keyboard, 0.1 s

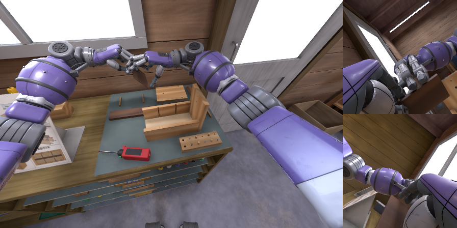R -118 246 401, -69 71 -14, -69 -71 -15, 93, tips 15 -7 124, 24 101 125, 6 100 126, -10 41 66. L -152 232 445, 68 71 17, -69 70 -17, 0, tips 15 -39 124, 23 -54 125, 6 -53 126, -10 -42 56. Base. Head 0 49. Camera 501, 0 75 66, 100 0 0

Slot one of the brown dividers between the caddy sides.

R> d2 r3
